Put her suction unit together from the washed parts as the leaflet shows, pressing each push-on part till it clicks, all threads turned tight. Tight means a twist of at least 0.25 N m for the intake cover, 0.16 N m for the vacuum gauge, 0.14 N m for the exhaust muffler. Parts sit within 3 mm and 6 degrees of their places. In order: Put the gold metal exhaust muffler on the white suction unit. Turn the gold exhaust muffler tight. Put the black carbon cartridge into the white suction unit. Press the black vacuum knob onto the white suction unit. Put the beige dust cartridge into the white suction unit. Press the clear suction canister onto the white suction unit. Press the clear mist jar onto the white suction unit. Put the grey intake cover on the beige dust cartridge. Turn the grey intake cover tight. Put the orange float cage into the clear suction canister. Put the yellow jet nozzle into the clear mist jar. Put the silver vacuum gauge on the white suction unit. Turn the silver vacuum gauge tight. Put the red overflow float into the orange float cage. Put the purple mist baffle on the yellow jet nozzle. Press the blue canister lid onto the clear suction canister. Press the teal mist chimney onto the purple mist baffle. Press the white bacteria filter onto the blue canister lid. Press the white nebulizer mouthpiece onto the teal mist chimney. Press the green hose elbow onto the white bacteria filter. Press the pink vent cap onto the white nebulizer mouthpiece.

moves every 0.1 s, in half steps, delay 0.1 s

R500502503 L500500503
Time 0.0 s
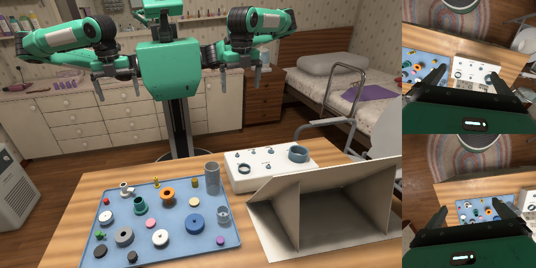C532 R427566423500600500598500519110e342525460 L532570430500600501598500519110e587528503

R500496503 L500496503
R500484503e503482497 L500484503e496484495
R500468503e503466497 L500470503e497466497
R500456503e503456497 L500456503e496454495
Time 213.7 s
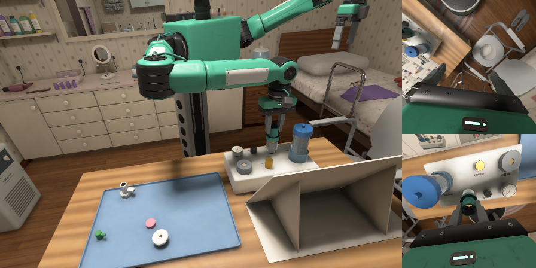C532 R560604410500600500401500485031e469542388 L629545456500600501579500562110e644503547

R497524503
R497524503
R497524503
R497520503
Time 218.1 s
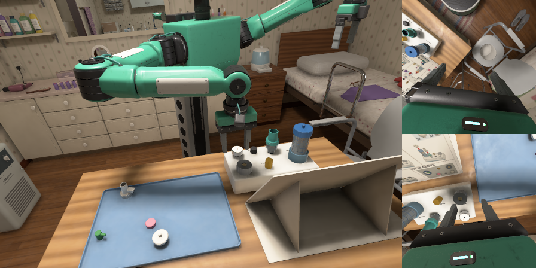C532 R516601378501600500401501486059e423542393 L629544456500600501579500562110e644503547

R393540425
R393544425
R393544425498500501500
R394546426e456502522
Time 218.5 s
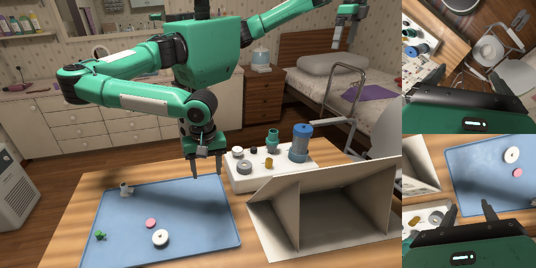C532 R493610361501600500401501486059e408545399 L628545456500600501579500562110e644503547

R397548426
R401550428
R402554433
R418550443
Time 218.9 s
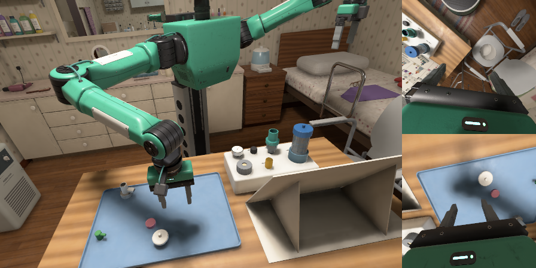C532 R472621345501600501401501486059e401547404 L628545456500600501579499562110e644504547

R439544459
R467534478498500501500
R487524493
R500512500
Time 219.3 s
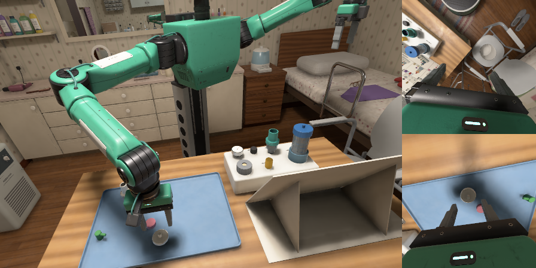C532 R463629338500600500401500486059e401549404 L628545456500600501579499562110e644504547

hold
R500500503
hold
hold
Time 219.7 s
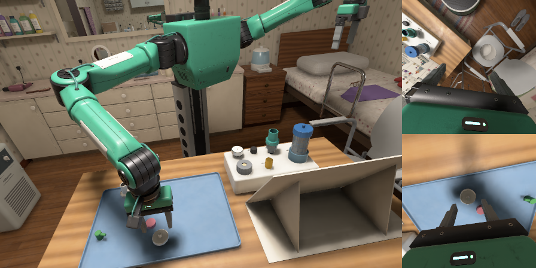C532 R463629338500600500401500486059e401549404 L628545456500600501579499562110e644504547

hold
hold
hold
R504498505
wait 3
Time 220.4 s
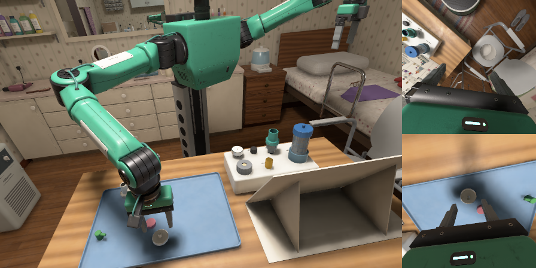C532 R463629338500600500401500486059e401549404 L628545456500600501579499562110e644504547

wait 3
R500506500
R502514496
R502524493
R504530492
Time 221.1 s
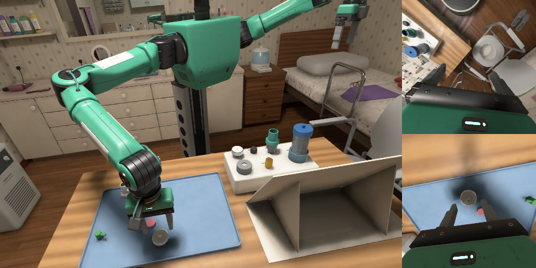C532 R464632337500600500401500486059e403550403 L628545456500600501579499562110e644504547

R502536496
R500536500
R500528503
R500518503
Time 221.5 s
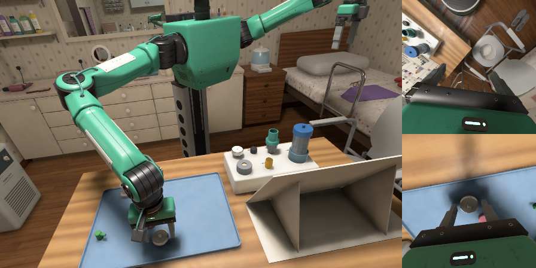C532 R464639336500600500401500486059e405552402 L628545456500600501579499562110e644504547

R501508502
hold
hold
R500498503500500500474
hold
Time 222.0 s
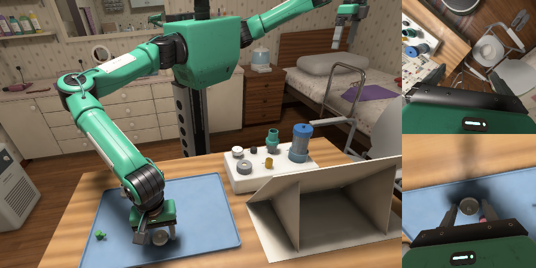C532 R464640336500600500401500486059e405552401 L628545456500600501579499562110e644504547

hold
hold
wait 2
R501492502
R504482505
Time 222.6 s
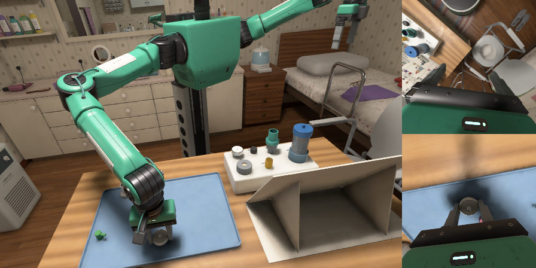C532 R464640336500600500401500486044e405552401 L628545456500600501579499562110e644504547

R517462512
R535444521e503478497
R565432535
R591428550
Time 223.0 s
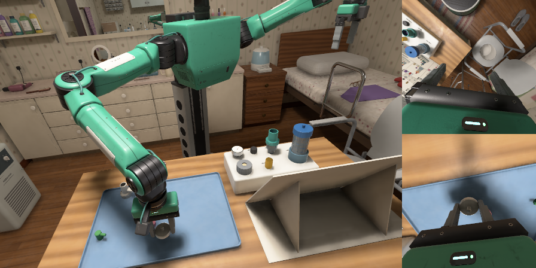C532 R469631339500600500401500486044e405548401 L628544456500600501579499562110e645502547

R605434557
R609434558
R610438560e551482471
R612440562e560478469
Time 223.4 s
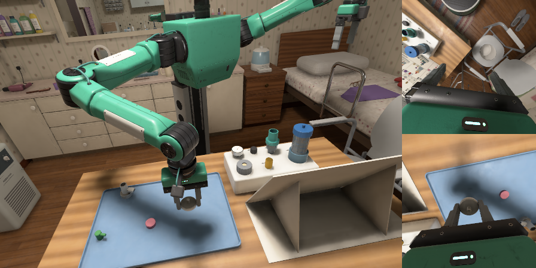C532 R491616351500600500401500486044e413546397 L629545456500600501579499562110e645503547

R613442563e569482470
R613444563e574482471
R613448563e587480471
R614448562e594476473
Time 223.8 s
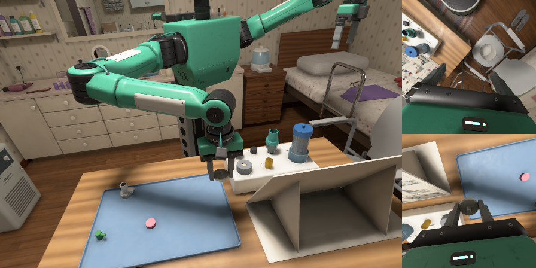C532 R515604364500600500401500486044e428542391 L628544456500600501579499562110e644503547

R614450562
R614452562
R616454563
R616454563
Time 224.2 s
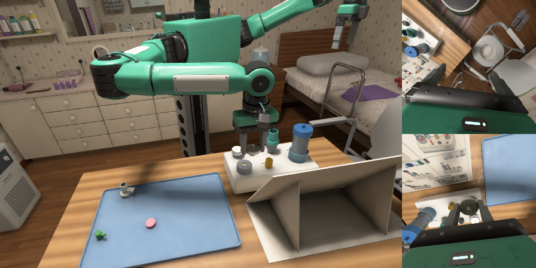C532 R540593377499600500401499486044e450537387 L629545456500600501579499562110e645503547

R616454563e615472502
R613458563e616474509
R609464561e613476516
R601470555
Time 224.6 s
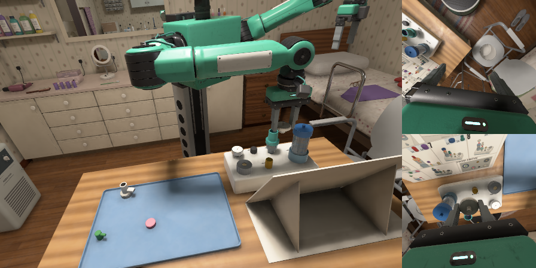C532 R564584391499600500401499486044e474532389 L629545456500600501579500562110e644503547

R579482544
R556496532
R527508517
R508514507
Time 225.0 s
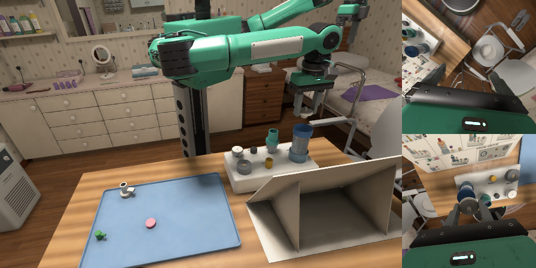C532 R580581399499600500401499486044e487531393 L629545456500600501579500562110e644503547

R498512501
hold
hold
hold
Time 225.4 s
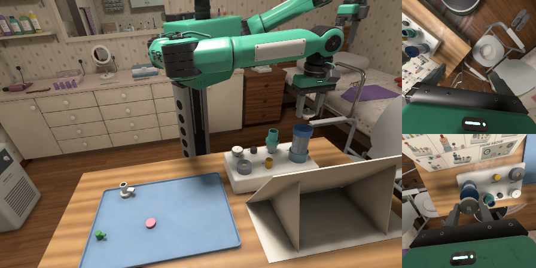C532 R581582400500600500401500486044e487531393 L629545456500600501579500562110e644503547

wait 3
R494502499
hold
R494502499
hold
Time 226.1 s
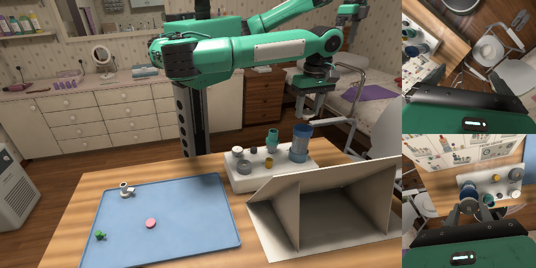C532 R580582399500600500401500486044e487531392 L629545456500600501579500562110e644503547

hold
R497508503
R497514503
R497520503
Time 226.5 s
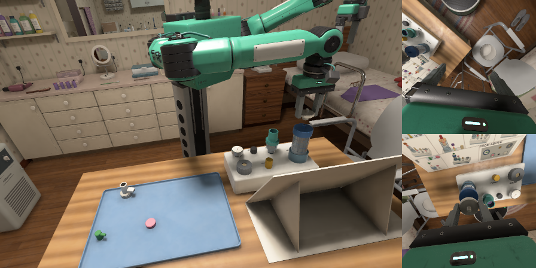C532 R580583399500600500401500486044e487532392 L629545456500600501579500562110e644503547

R498522501
R498524501
R498524501
R497526503
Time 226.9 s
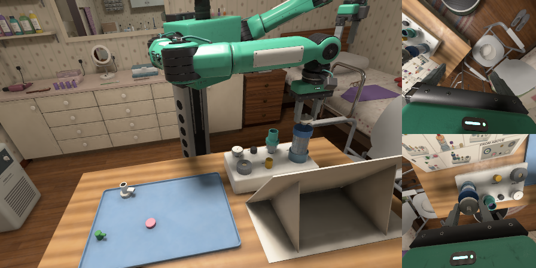C532 R580588399500600500401500486044e487535392 L629545456500600501579500562110e644503547

R497526503
R498522501
R497524500
R497526500
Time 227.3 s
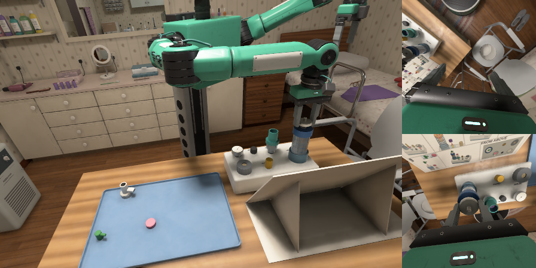C532 R580591399500600499401500486044e487536392 L629544457500600501579500562110e644503547

hold
hold
hold
R496516501
R496508501
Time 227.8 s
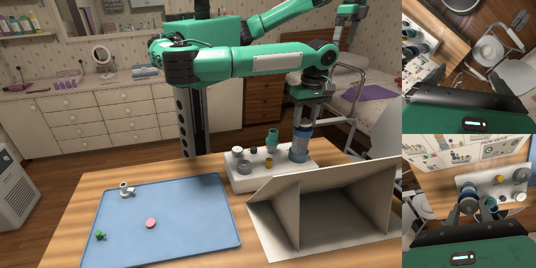C532 R580591399500600500401500486044e487536392 L629545456500600501579500562110e644503547

R496504501
R496500501502500499513
hold
R497500503
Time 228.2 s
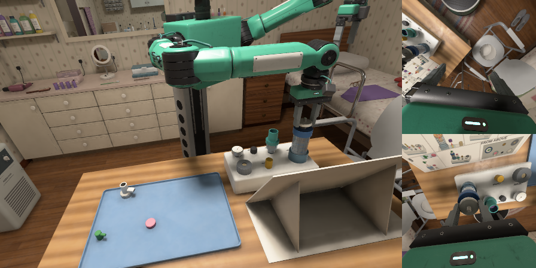C532 R580591399500600500401500486057e486536392 L629545456500600501579500562110e644503547

hold
R498498501
R498492501
R497484500
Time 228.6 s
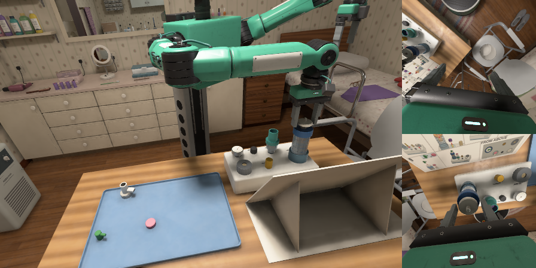C532 R580590399500600500401500486057e486535392 L629545456500600501579500562110e644503547

R493466501500502500500
R484450500500504500500
R453452496500508500500
R416468491500514500497
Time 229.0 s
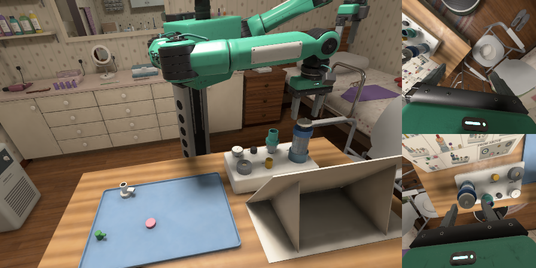C532 R576581399500600500401500489057e482531391 L629545456500600501579500562110e644503547

R386488489500518500500
R369502488500522500497
R363516487500526500500e373506492
R365524488501528502494e372510501
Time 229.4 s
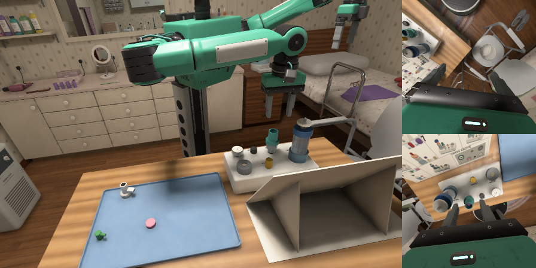C532 R550581396501600500400501505051e456531388 L629545456500600501579500562110e644503547

R368528489501528502500e372510511
R366532487501530502495
R368534489501530502500
R368536489501532502500
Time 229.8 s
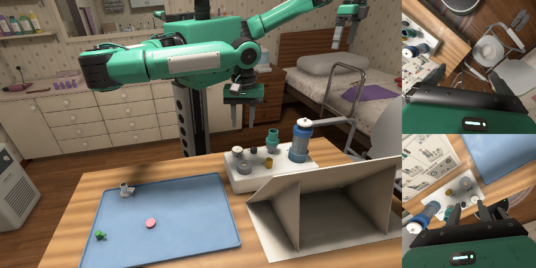C532 R522587393501600500404501526040e428535392 L629545456500600501579500562110e644503547

R368540489500532503500
R370540489500532503500
R370540489500532500500
R373542489500532500497
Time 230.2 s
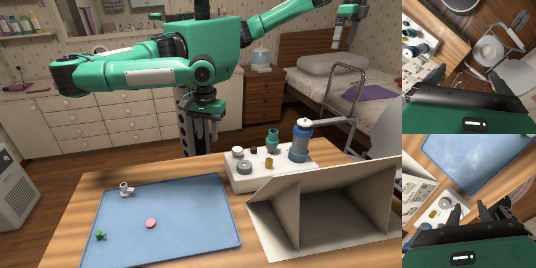C532 R494595390501600500413501549040e401541404 L628545456500600501579500562110e644503547

R372544491500532503500
R373544489500532503500
R376544490500530500500
R373546489500528500500
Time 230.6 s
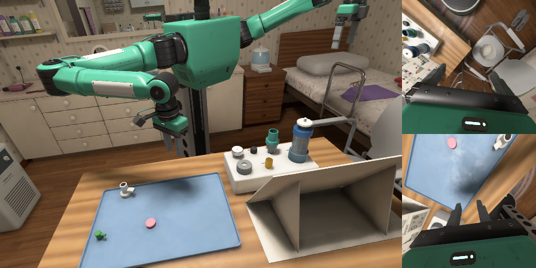C532 R467604387501600500426501568037e380544422 L628545456500600501579500562110e644504547

R374548491500528503500
R376550490500526503500e447508581 Le499498496
R382550490500524500500
R389550490500522500500
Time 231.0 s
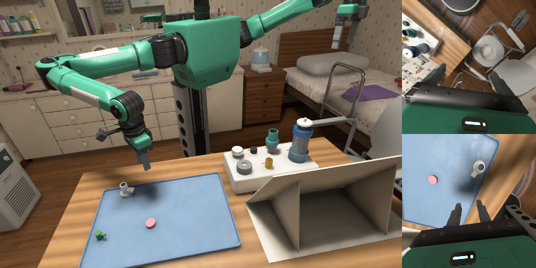C532 R441615384501600500441500581037e368546441 L628545456500600501579500562110e644503547

R405548494498516501500
R429542495498512501500
R460530499
R486522501
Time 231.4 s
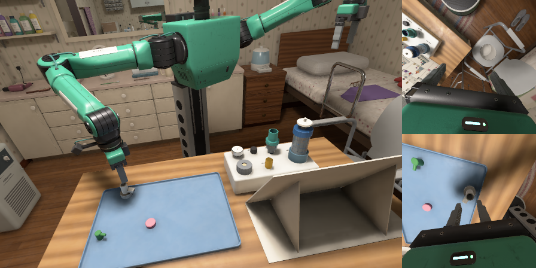C532 R425624382501600500449500586037e364544449 L628545456500600501579499562110e644503547

R498512501
hold
hold
hold
hold
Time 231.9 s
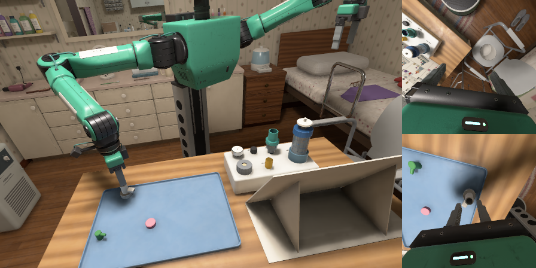C532 R425625382500600500449500586037e364544448 L628545456500600501579499562110e644503547

hold
hold
R504500505e502506499
Re500506500
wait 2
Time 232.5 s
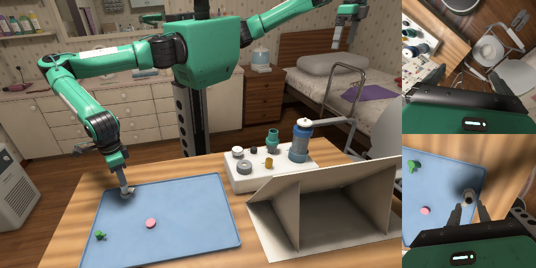C532 R425625382500600500449500586037e364545448 L628545456500600501579499562110e644503547

R501500502
hold
R500506503
R498514501
R498526501
R498536501
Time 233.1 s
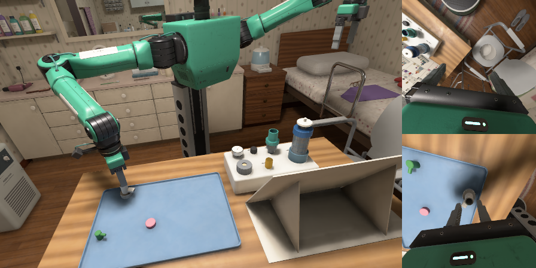C532 R425628382500600500449500586037e365545447 L628545456500600501579499562110e644503547

R497536503
R498526501
R500512503
hold
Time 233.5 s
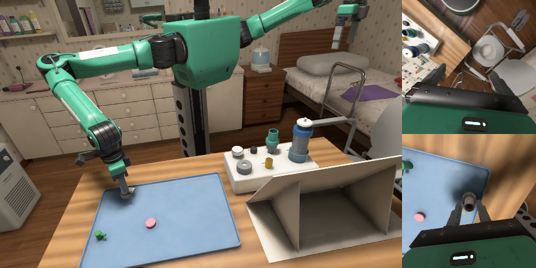C532 R425634382500600500449500586037e366544445 L628545456500600501579499562110e644503547

R500500503500502500474
hold
hold
hold
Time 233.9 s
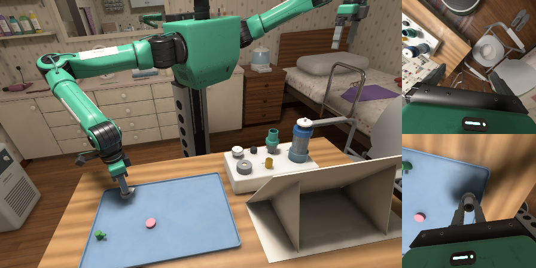C532 R425634382500600500449500586022e366544445 L628545456500600501579499562110e644503547

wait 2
R501494502
R503486503498498501500
R515468506498494501500
R533454509500488500500e502508499
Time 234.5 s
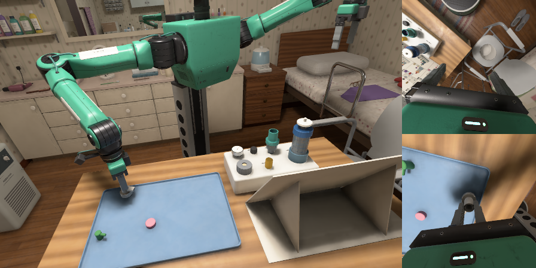C532 R426631382500600500448500585022e365544446 L628545456500600501579499562110e644503547

R564444515500476500500
R590442520500468500500
R610444522500460500500
R617448524502456499500
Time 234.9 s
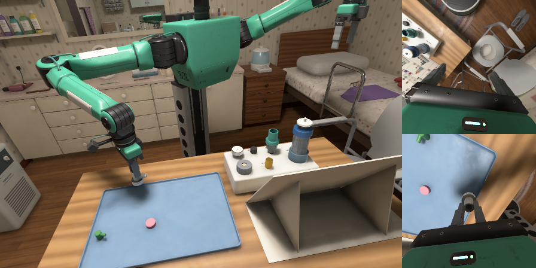C532 R443618386500600500430500571022e369545439 L628545456500600501579499562110e644504547

R621452526502452499500
R619454527502450499500
R619458527499448498500
R622460527499446498500
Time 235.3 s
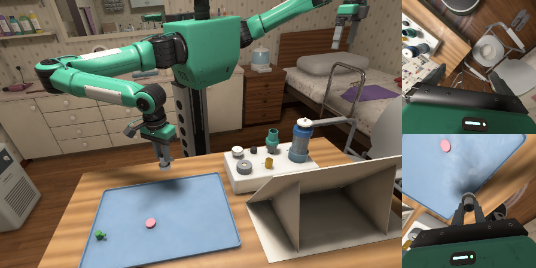C532 R469608391500600500409500541022e381544422 L628545456500600501579499562110e644503547

R622460527500444500500e592484407 Le499498496
R622460527502444499500
R623462524502444499500
R622466527502442499500
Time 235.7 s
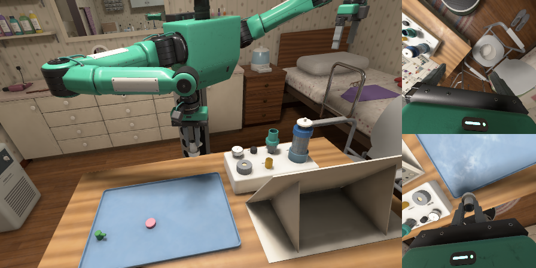C532 R495599396500600500400500500022e402541403 L629545456500600501579499562110e644503547

R624466526499444498500e622472435
R622466527499446498500
R625466527500446500500
R625470527502448499500
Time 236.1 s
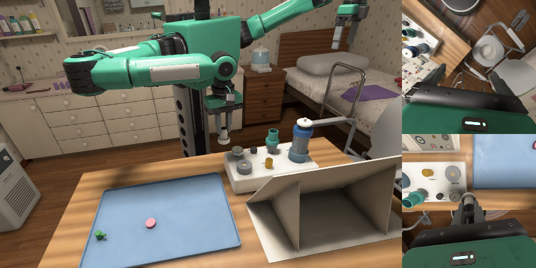C532 R521592402499600500408499460022e429536391 L629545456500600501579499562110e644504547

R624472526500452497500
R621474526499458498500
R613478525499464498500e621478494
R601484524499468498500
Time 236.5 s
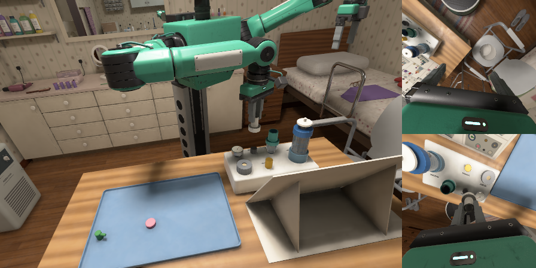C532 R547586407499600500426500433022e456532388 L629545456500600501579499562110e644504547

R578496517500478497500
R553506511500486497500
R525514505
R504514502500498500500
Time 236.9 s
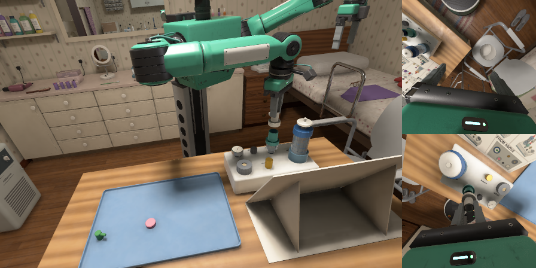C532 R560586410500600500435500424022e469532388 L629545456500600501579500562110e644504547

R496510501
hold
R498502501
hold
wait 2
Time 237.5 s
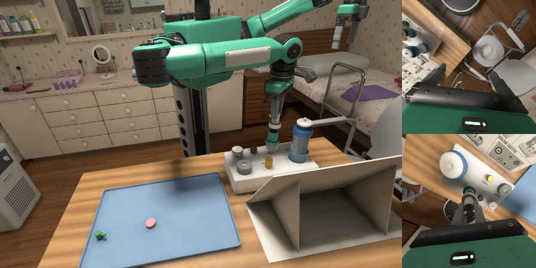C532 R560587410500600500435500424022e469533388 L629545456500600501579500562110e644504547

hold
hold
R496502501
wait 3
R498506501
R497514503
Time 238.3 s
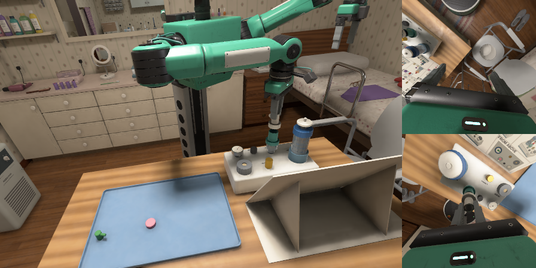C532 R560588410500600500435500424022e469533388 L629545456500600501579500562110e644504547

R496520501
R496522501
R497524503
R498524501
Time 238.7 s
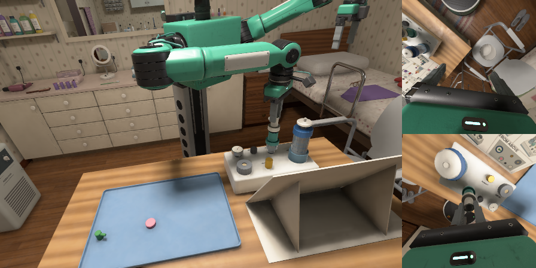C532 R559592410500600500435500424022e469535388 L629545456500600501579500562110e644504547

R498524501
R498528501
R498528501
R497528500
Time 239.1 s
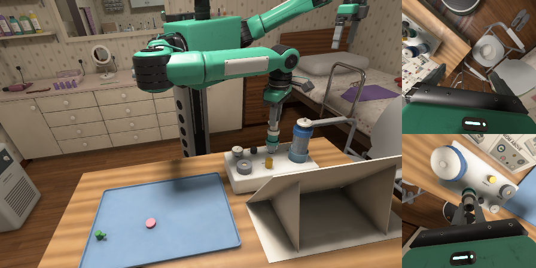C532 R560595410500600500435500424022e469537388 L629544456500600501579500562110e644504547

R497522500
R496522501500500500500
hold
hold
